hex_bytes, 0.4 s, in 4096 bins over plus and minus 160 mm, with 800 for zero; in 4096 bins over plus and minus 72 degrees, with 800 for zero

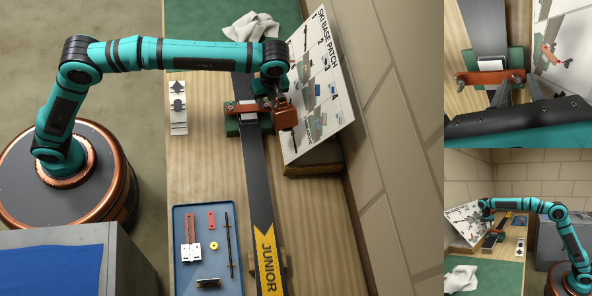R 144 1133 744, 0 100 0, 97 0 26, 36. Base. Camera 1247, 0 89 45, 100 0 0

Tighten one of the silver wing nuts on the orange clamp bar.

7FA80381D800800800ACB800800800
